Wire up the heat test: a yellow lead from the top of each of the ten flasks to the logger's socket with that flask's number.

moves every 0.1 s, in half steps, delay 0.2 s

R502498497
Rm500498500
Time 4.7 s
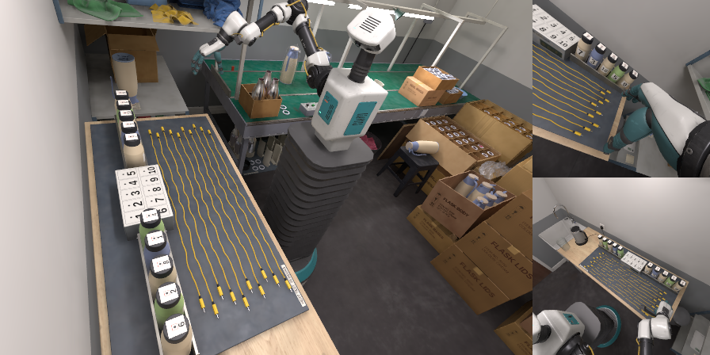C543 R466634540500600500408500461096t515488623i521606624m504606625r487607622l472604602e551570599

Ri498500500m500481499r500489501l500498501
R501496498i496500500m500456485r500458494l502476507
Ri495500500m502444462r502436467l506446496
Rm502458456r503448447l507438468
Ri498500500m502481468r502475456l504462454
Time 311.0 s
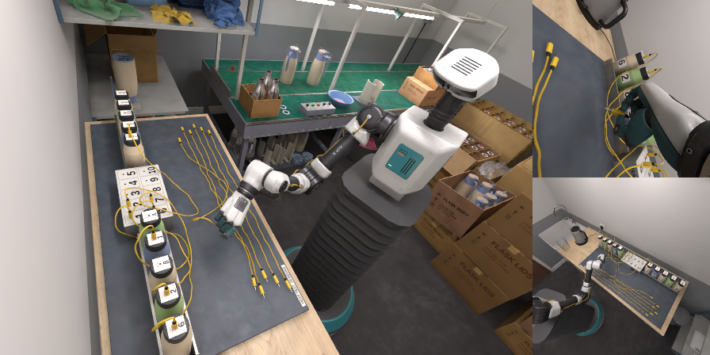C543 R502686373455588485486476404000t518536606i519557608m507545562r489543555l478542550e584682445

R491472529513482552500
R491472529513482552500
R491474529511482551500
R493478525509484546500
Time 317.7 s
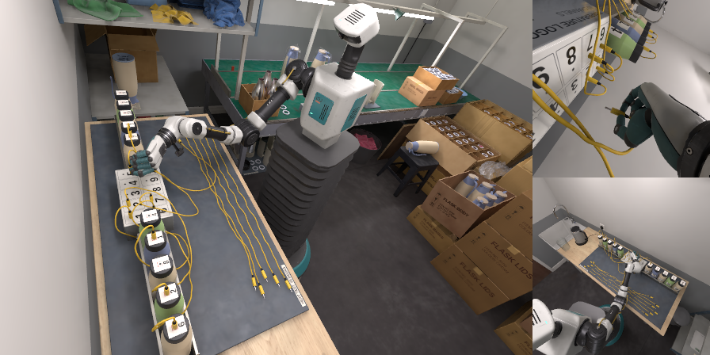C543 R419667409413525458544500410000t518537606i518558607m507545563r489543555l478542550e515673495

R488532498i502488493
R497534501t501511494i501489494
R499530502t501507496i494494497m500500499
R502518501t502506497i494496498
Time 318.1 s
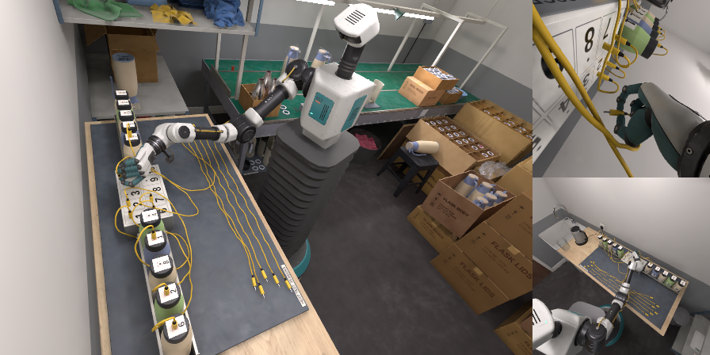C543 R414674406413525457544500410000t517538606i526556607m507545563r489543555l478542550e510667492

Ri498494497
hold
hold
hold
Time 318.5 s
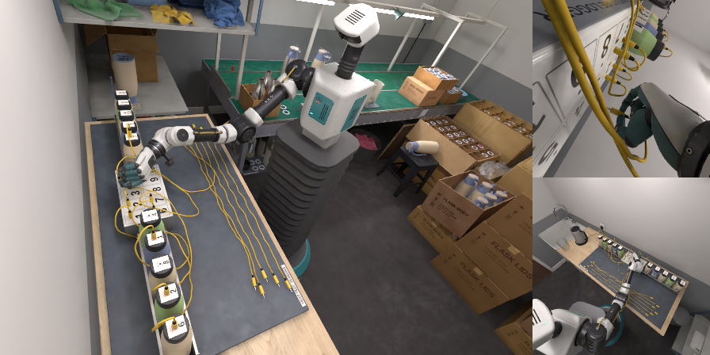C543 R413677406413525457544500410000t517537606i519558608m507545562r489543555l478542550e510667492

hold
hold
hold
R504494500
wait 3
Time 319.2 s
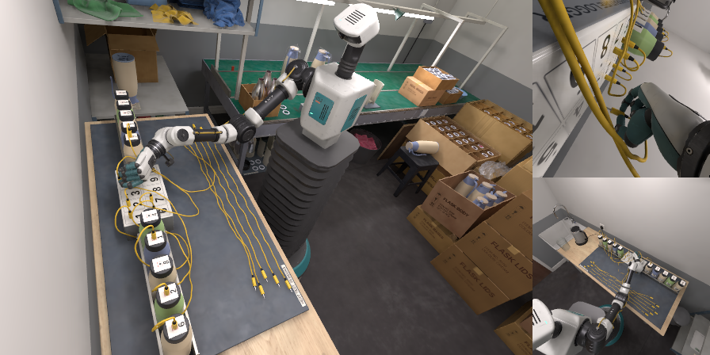C543 R414677406413525457544500410000t517537606i519558608m507545562r489543555l478542550e510667492

R515510495
R525524490498500499500
R525528490
R515522495
R507518498
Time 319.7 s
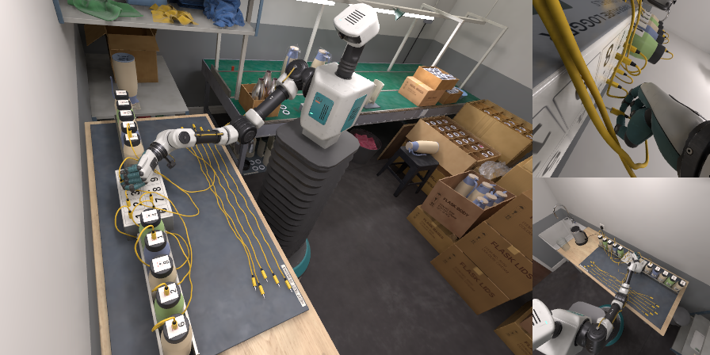C543 R415679405413525457544500410000t517537606i519558608m507545562r489543555l478542550e512668492

R504514500
R504512500499500502500t501508496i501492496m500500501
R504508500t501509495i501491495
R504508501t502511494i502490494
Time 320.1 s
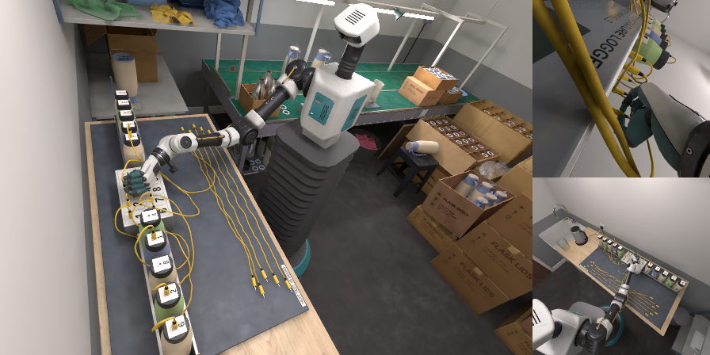C543 R417685405413525457544499410000t517537606i519558608m507545562r489543555l478542550e513669492

Rt502512494i502488493
Rt503513493i503487492
hold
hold
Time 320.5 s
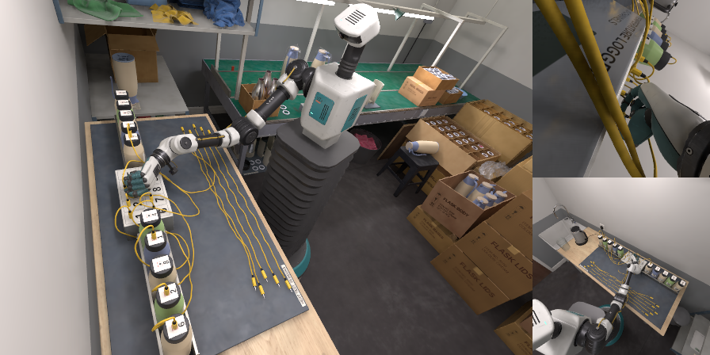C543 R417685404413524457544499410000t516538606i519558608m507545563r489543555l478542550e513669492

hold
R504504500
hold
hold
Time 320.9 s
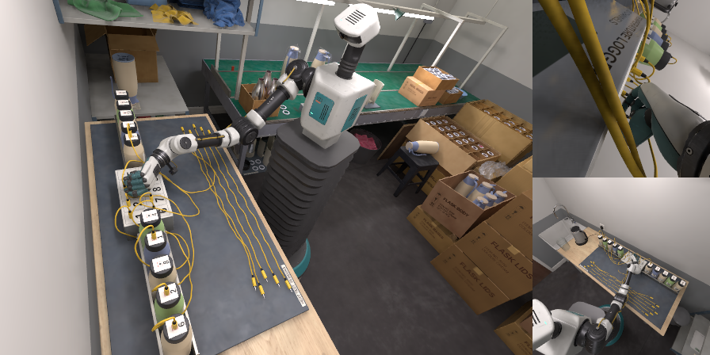C543 R417685405413524457544499410000t516538606i518558608m507545563r489543555l478542550e513669492

hold
hold
R504496500
R504488500
R504482500500504500500
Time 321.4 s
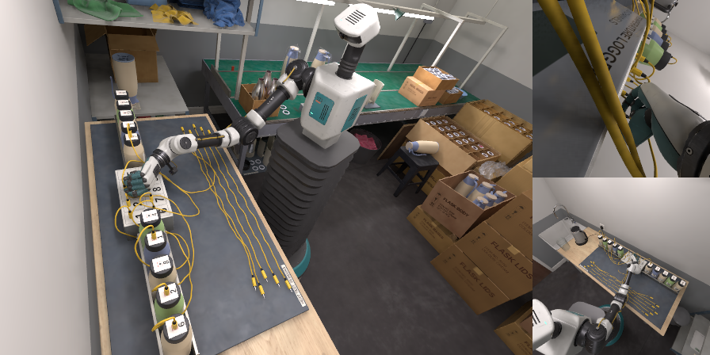C543 R417685404413524457544499410000t516538606i518558608m507545563r489543555l478542550e513669492

R504476500500512500500t502512493i502488493
R504474500500514500500t501508496i502492496m500500499
R504478500500514500500t501507497i502493496
Rt501506497
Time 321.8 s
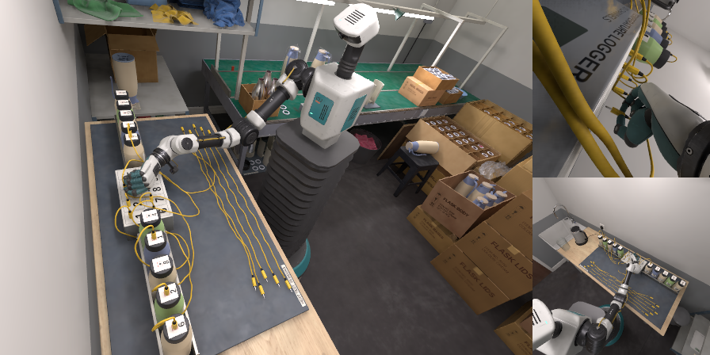C543 R417683405412525460541499409000t518537606i518557608m507545563r489543555l478542550e515670491

R502492501499504502500i501493496
hold
hold
hold
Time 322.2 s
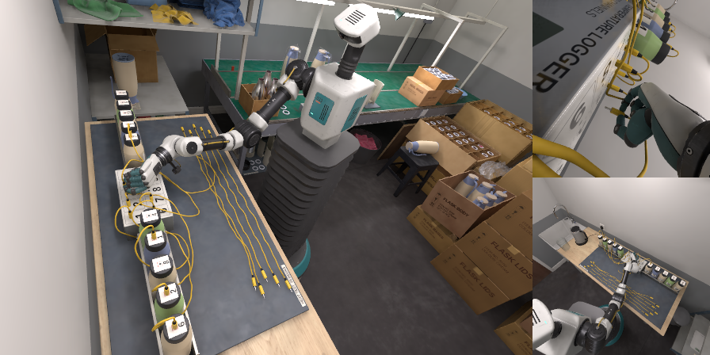C543 R417681405409525466535499406000t518537606i520557608m507545562r489543555l478542550e517670489

R503502497496500505500
R501510496492500510500
R502514501493500508500
R501512503494500504500
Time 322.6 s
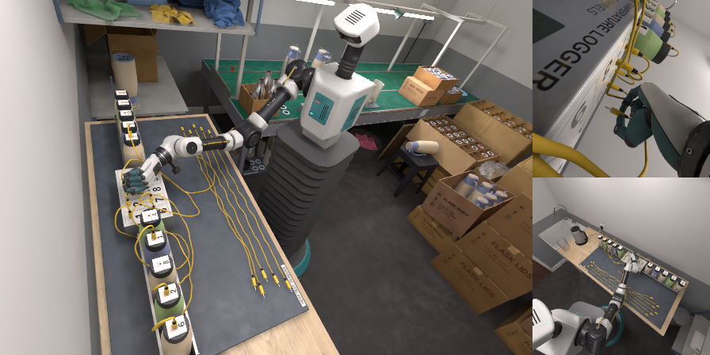C543 R417681405409524466535499406000t518537606i519557608m507545562r489543555l478542550e517670489

R504510501t501507496m500500501
R504508500499500502500t501507497
R504508500t501508496i501492496
R503508499t501507497i501493496
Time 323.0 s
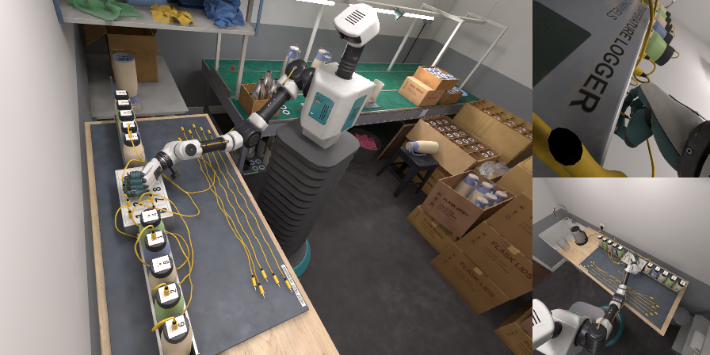C543 R417684405408518465535495406000t518537606i519557608m507545562r489543555l478542550e517671491

R502506501
Rt501508496i501492495
Rt501509495i501491494
Rt502511495i502489494
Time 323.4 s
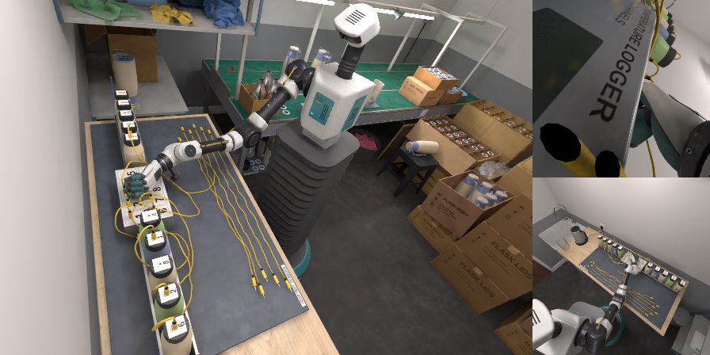C543 R417686404408517465535496406000t517537606i519557608m507545563r489543555l478542550e517671491

Rt502512494i502488493
Rt502514492i503486491
R504502500
R504502500502500494500
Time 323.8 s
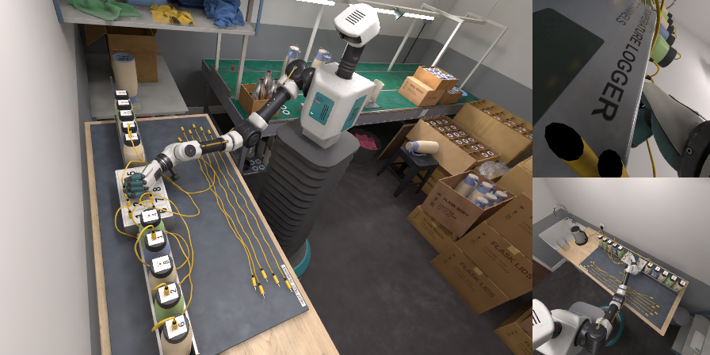C543 R417686405408517465535496406000t517537606i518557608m507545563r489543555l478542550e517671491

R503500499506500483500
R503500499509500476500
R503500499512500474500
R504498500512500474500
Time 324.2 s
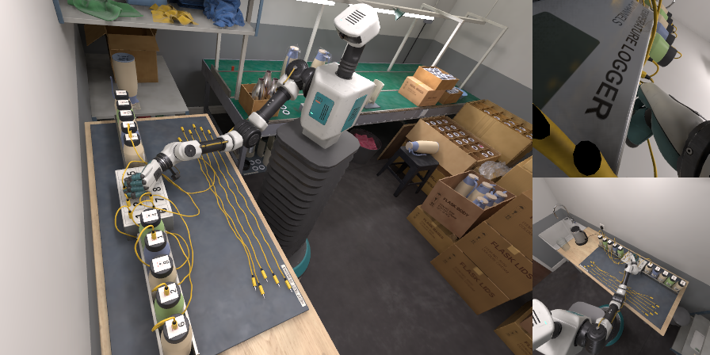C543 R417686404409523465535495406000t517538606i519557608m507545563r489543555l478542550e516671490

R504498501510500472500
R504498501508500479500
R504500501503500492500
hold
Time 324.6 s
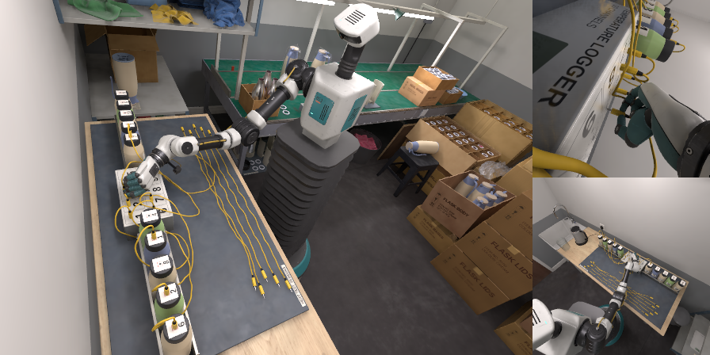C543 R417687404415541467534496406000t516538606i519557608m507545563r489543555l478542550e514666488

R506500500501500503500
hold
R504500500
hold
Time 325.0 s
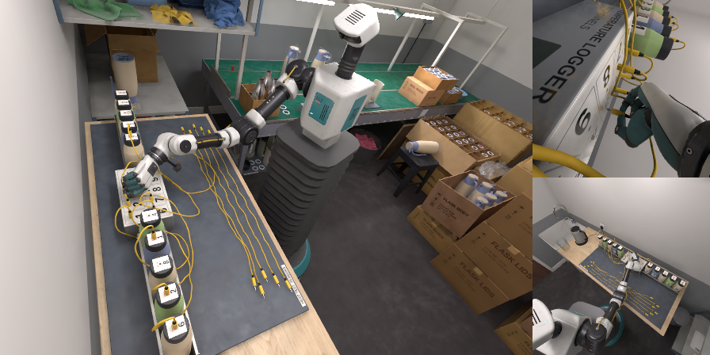C543 R417687404416544468534496406000t516538606i519557608m507545563r489543555l478542550e513666487

hold
R506500502499500504500t504517490i503484490r500500501l501500501
R506500502498500506500t505523484i505478484
R506504502t505524483i505478483
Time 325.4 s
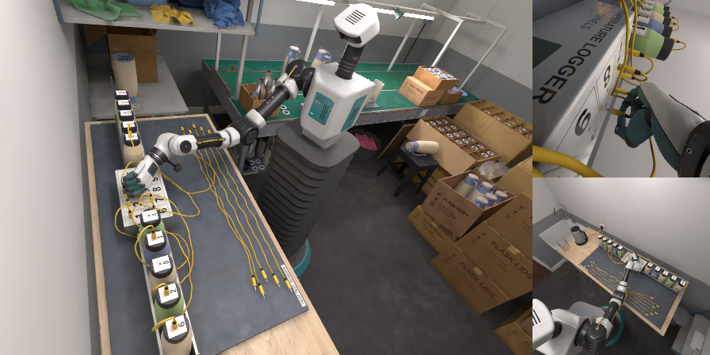C543 R417687404416544468534496406000t516538606i519557608m507545563r489543555l478542550e513665487

R506508500499500504500i505477483
R506510500
R504510500
R504512500497500497500
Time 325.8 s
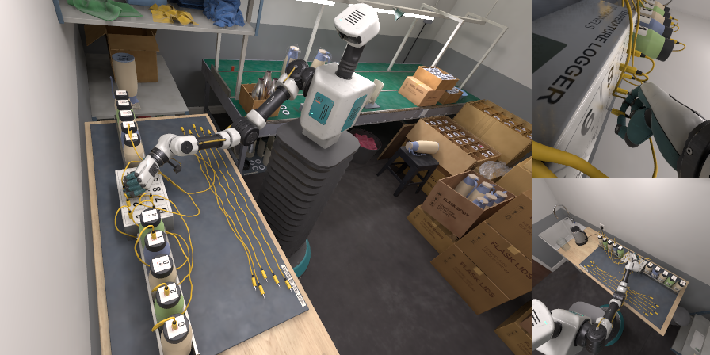C543 R417687405415541467534496406000t516538606i518557608m507545563r490543556l478542551e514667488

R504516501496500494500
R506520502496500494500
R506520502496500499500
R508520501500500506500
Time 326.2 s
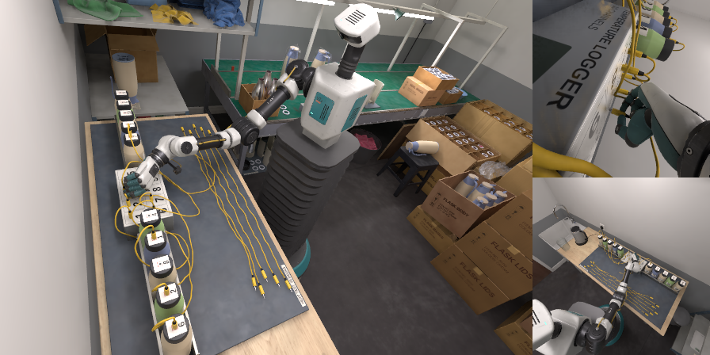C543 R417688405415541466534493406000t516538606i518557609m507545563r490543556l478542551e513667488

R509520499506500513500
R508518496512500507500
R504514495516500497500
R501512496511500487500
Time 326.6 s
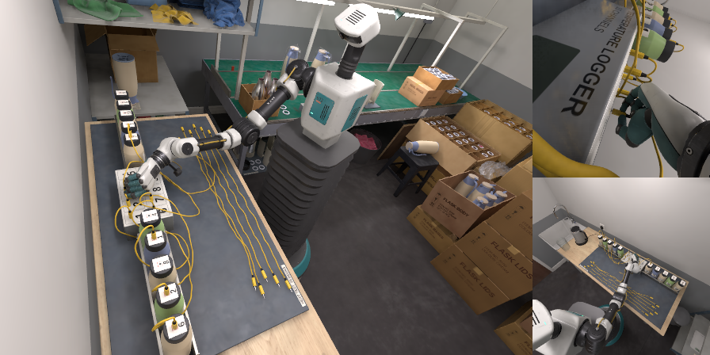C543 R417688405414538466534493406000t515538606i518558608m507545563r490543556l478542551e515668489

R501512498502500484500
R500512500496500492500
R504514501496500505500
hold
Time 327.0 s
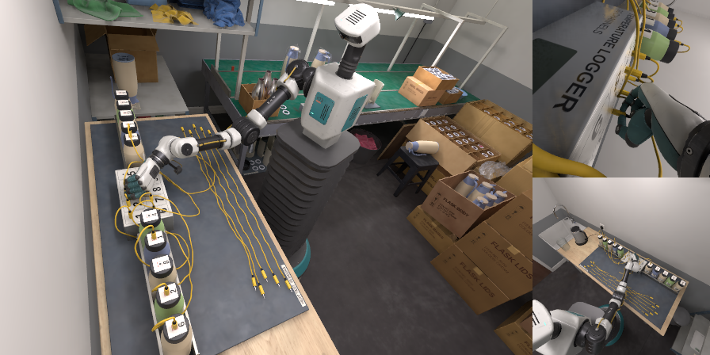C543 R417689405416543468534497406000t515538606i518557608m507545563r490543556l478542551e513666487

hold
hold
R503506499
R503500499
R503494499
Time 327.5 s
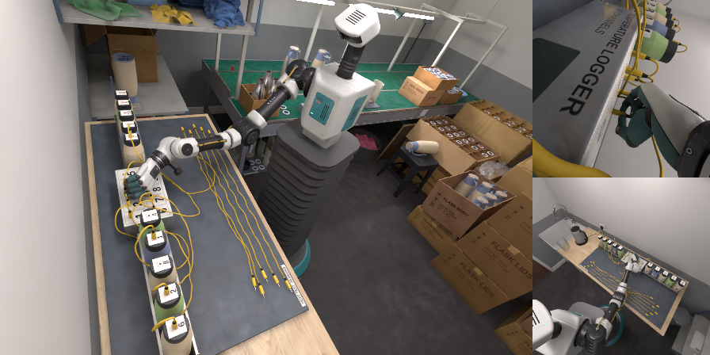C543 R417689405414540467534495406000t515538606i518557608m507545563r490543556l478542551e514667488

R503490499
hold
hold
R503492499
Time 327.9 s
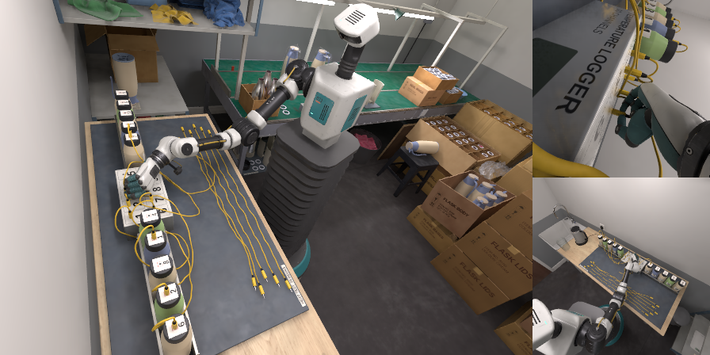C543 R417689405415541468534496406000t516538606i519557608m507545563r490543556l478542551e514667488

R503494499t504518488i504483488m500499502r500499502l500499501
Rt502504497i501496496m500499506r501497504l500499503
R503496499t501493500i499506499m499499510r500498506l501497506
Rt501491501i499508499m499500509l501498506
R508494501t501491502i499508500m500499504r500500503
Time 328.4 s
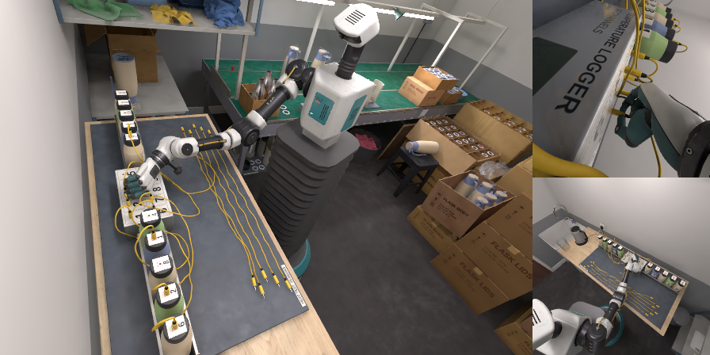C543 R417689405415541467534496406000t516538606i518557608m507544565r490541558l478541553e514667488

R523488508t500495501i499506501m500500502r500500502
R541480515t500499500r500500502l500500502
R567470527t500501499r500500502
R586462538i500499500r500500502
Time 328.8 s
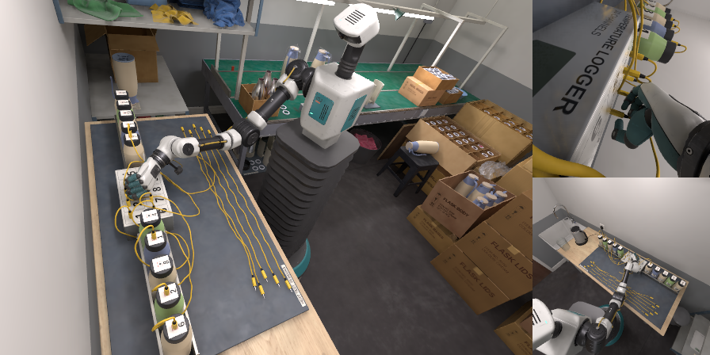C543 R418688405415541468534496406011t518528607i518565607m506543573r490540563l479539558e516669489

R601460550501502496500i500498500
R608458561506506489500
R597464572512518479500
R581472581516528468500i500499500
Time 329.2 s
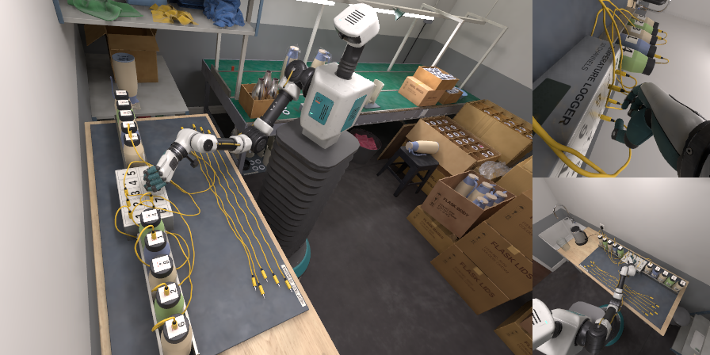C543 R434682413415542468533496406011t518529606i517566608m506543574r490540566l479539560e528681494

R558484596518534462500
R538496612518538462500
R515506621514540467500
R501514624513542471500
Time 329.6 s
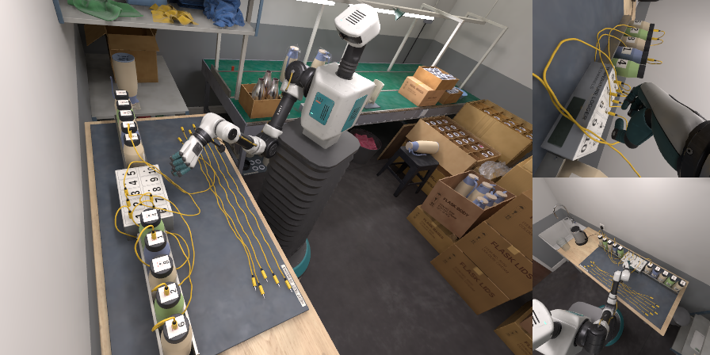C543 R452677430422561487517500401010t518530606i517565608m506543574r490540566l479539560e540686495

R495516624510544474500
R490518624508546477500
R490518624506548485500
R491516622504550489500
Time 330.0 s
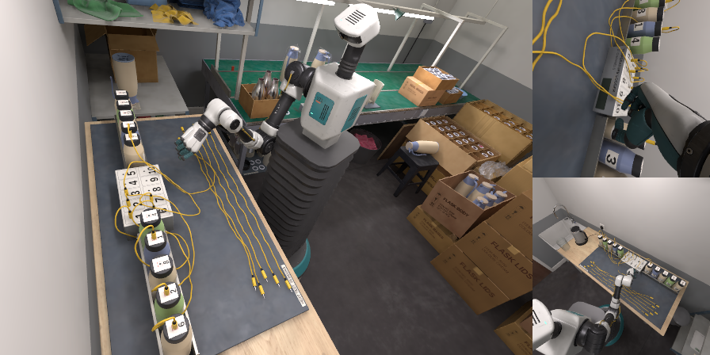C543 R454681457437576513489508401010t518529606i517565608m506543574r490540566l479539560e536689506

R493516623502552494500
R493518623503554499500
R494520621500556504500
R493518617499556508500
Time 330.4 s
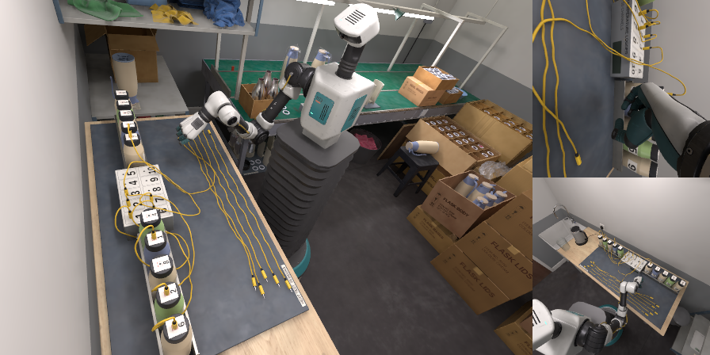C543 R452685484452581535456512411010t518529606i517565608m506543574r490540566l479539560e530690528

R490524609498554512500
R487530598499552515500
R483544570499544515500
R480550542500534513500
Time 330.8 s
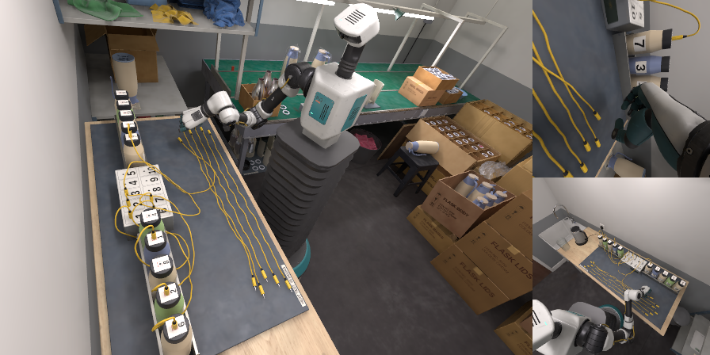C543 R450690509465579550425509435010t518529606i517565608m506543574r490540566l479539560e529686554

R482548515501522509500
R486536497500510504500
R494518493
R499504497
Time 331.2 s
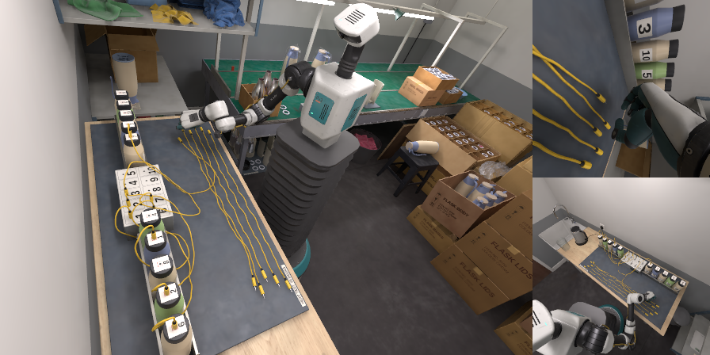C543 R447700520473577558410501456010t518529606i517565608m506543574r490540566l479539560e532686558

hold
hold
hold
R501498496
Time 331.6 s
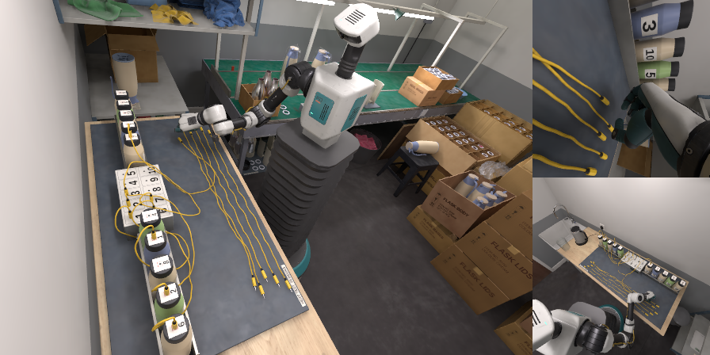C543 R446702520473577558410500457010t518529606i517565608m506543574r490540566l479539560e533687557

hold
hold
hold
hold
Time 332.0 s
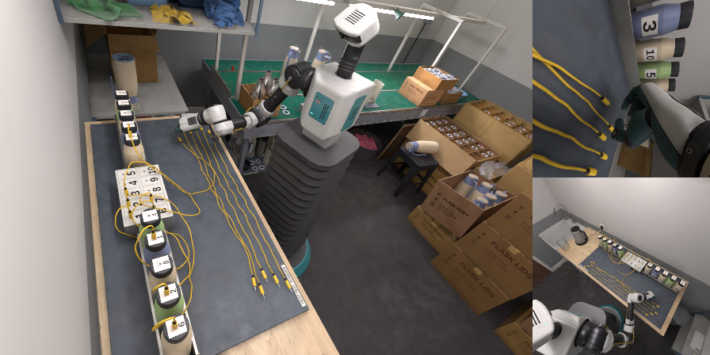C543 R446703520473577558410500457010t518529606i517565608m506543574r490540566l479539560e533687557

hold
R499498497
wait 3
R492508493499492502500
R483520487499482502500
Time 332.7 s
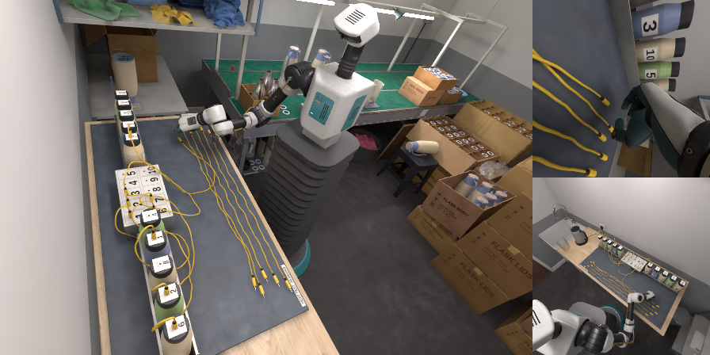C543 R445703520473577558410500457010t518529606i517565608m506543574r490540566l479539560e533687556

R478532485500474500500
R476538485500470500500
R483538489500478500500
R494534493500488500500
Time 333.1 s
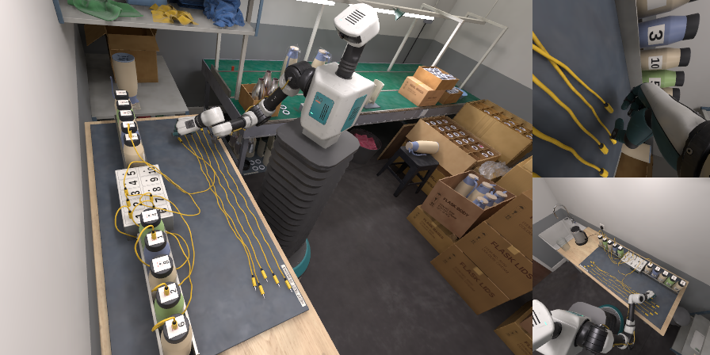C543 R441708517465577554416500445010t518529606i517565608m506543574r490540566l479539560e533686559

R501528496
R503522497
R504518500
R506520500500500500500
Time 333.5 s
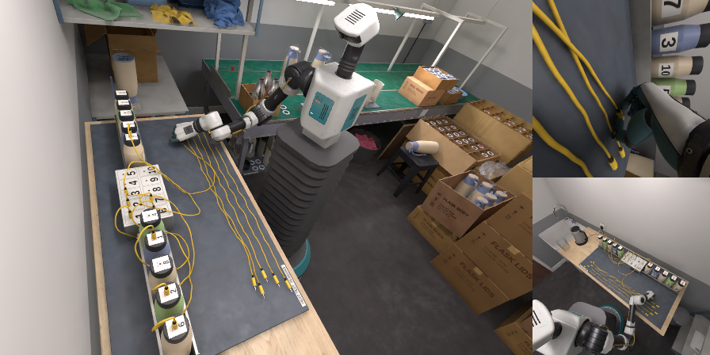C543 R439714516461577551421500439010t518529606i517565608m506543574r490540566l479539560e535686560

R506522500
Ri500499500
Rt502504499i501496499m500500499r500500499l500500499
Rt502508498i501492498m500500497r500500497l500500497
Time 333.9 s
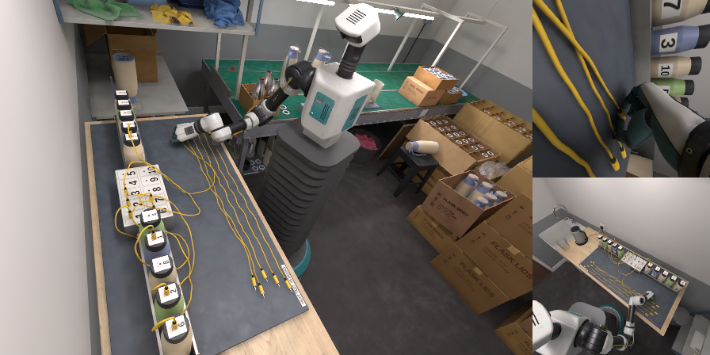C543 R439715516459576550421498438010t516530606i518565607m506543574r490540566l479539560e536687560

Rt503512496i502488496l501500497
Rm500500497r500500497
Rt502507497i501492498m500500497r500500497l501501497
Rt502508497m500500497
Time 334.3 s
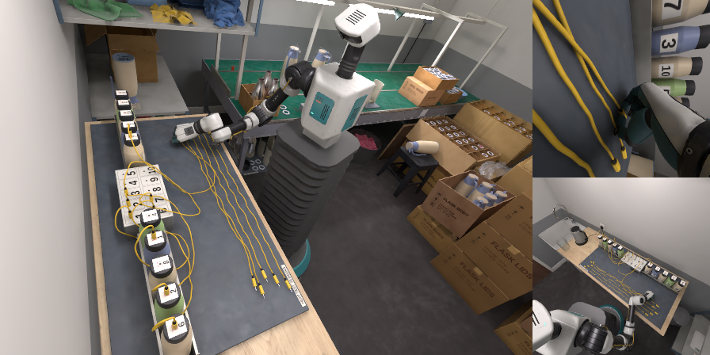C543 R439716516459576550421498438001t516536604i519560604m506543571r490540563l479539558e536687559

Ri501491498m500500497r500500497
Rt502508497m500500497r500501497l500500498
Rt503509496i502490497m500500497l500500498
R503512503
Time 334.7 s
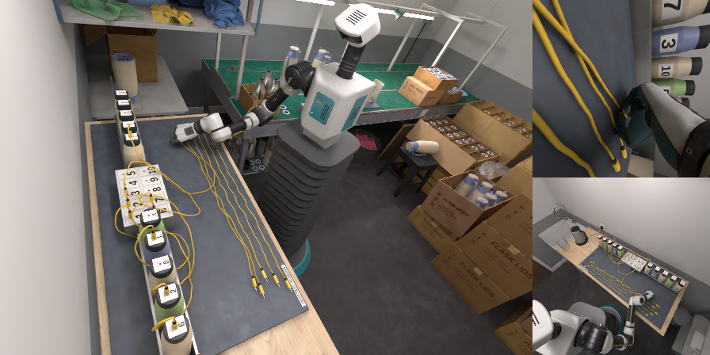C543 R439716516459576550421498438000t516537604i518561605m506543567r490540560l479540555e536687560

R503504503i502489497m500501497r500501498l500501498
R501494503
R501486503
R500468500500502500500t501511494i501489495m500501499r499501499l500501499
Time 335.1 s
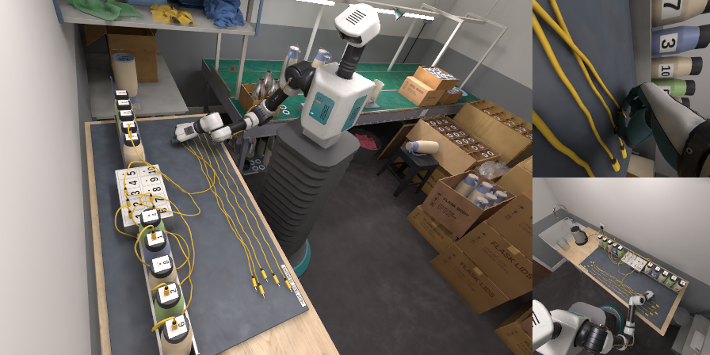C543 R439715516460577550421499438000t517537604i519560605m506544565r490541558l479540553e535687560

R501444498497502501500t501508496i501492497
R500430496490510505500t500505498i500496499
R500428496476520508500i501496498r500501499
R495432490465528513500
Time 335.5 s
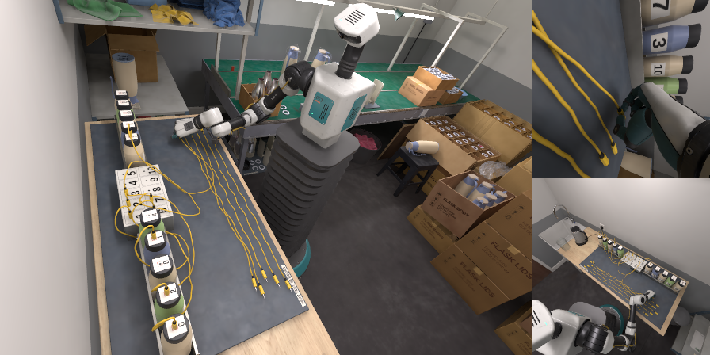C543 R439708516461577550420498440001t518536606i519559607m506545563r490542556l478542551e533685562

R490438481461532513500t500506497i501495497
R484442473458536514500
R480446467458536516500
R480450463458534516500
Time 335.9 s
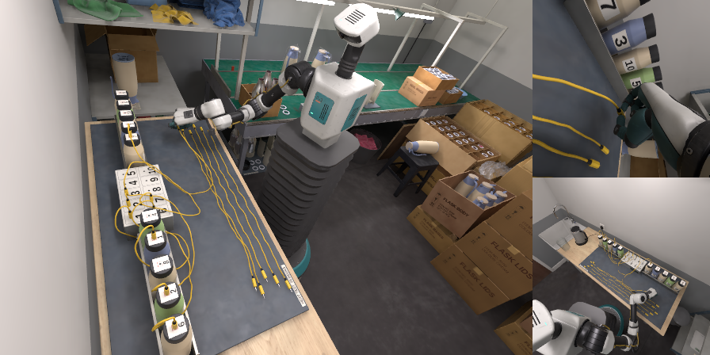C543 R438695513463585537411478460001t517536606i518559607m506545563r490543556l478542551e528682564

R480452463458534514500
R480454461458534514500
R479456460460534515500
R479456460460534515500
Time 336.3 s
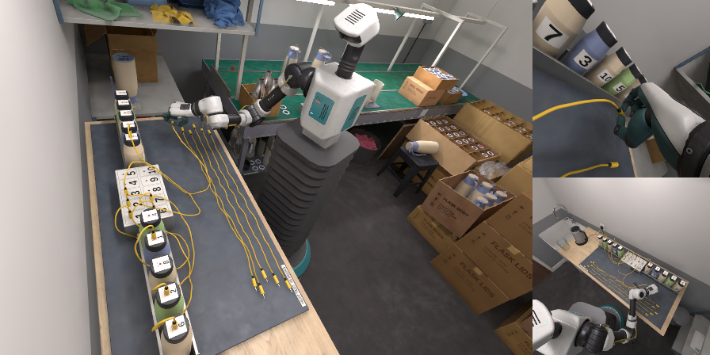C543 R433685505460590520408461493001t517536606i518559607m506545563r490543556l478542551e525685552

R477456459458534514500
R479458460458534514500
R478458460458534516500
R479456458458534516500
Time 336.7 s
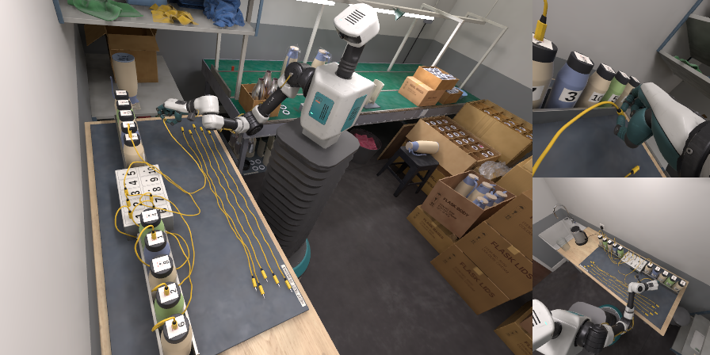C543 R428677497454589503415455528001t517536606i518559607m506545563r490543556l478542551e523687536

R479456458458534516500
R479456460460534515500
R477458459458534514500
R477458459458534516500
